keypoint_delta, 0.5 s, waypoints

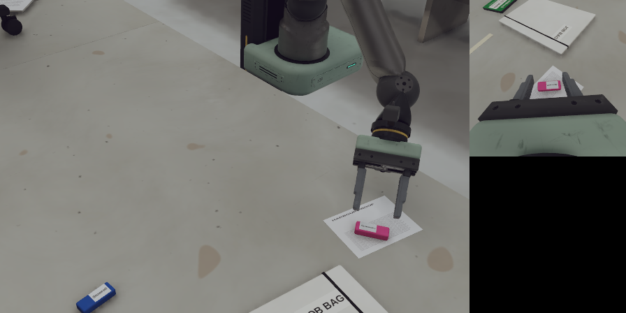R 253 633 672, -23 60 -76, -96 1 29, 59. Base. Camera 693, 0 61 79, 100 -1 0

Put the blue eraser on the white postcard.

R503458510505501499496501502
